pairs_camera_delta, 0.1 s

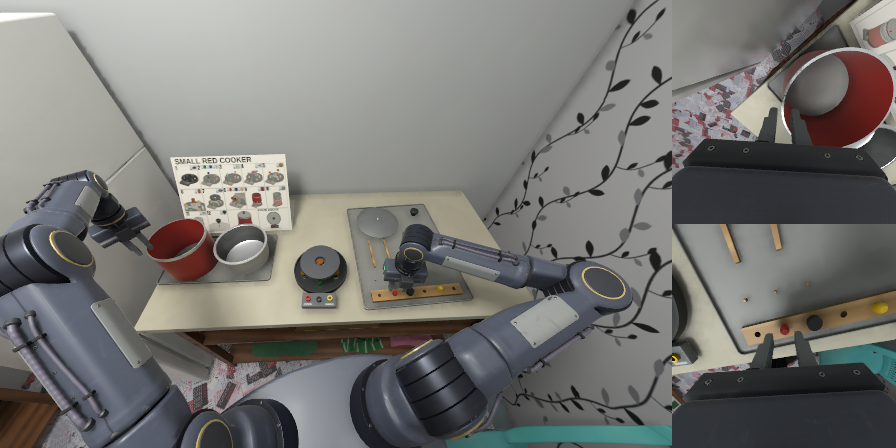R 190 196 693, 0 68 73, 100 5 -4, 30. L -574 73 667, 0 68 73, 67 -54 51, 18. Base. Head -14 47. Camera 1506, 0 -68 -74

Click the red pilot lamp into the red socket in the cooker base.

R: position x=+0 y=+3 z=+3 rotation rx=+0.1 ry=+0.0 rz=+0.0 | L: position x=+0 y=+0 z=+0 | base forward=+0 left=+0 turn_left=+0.0
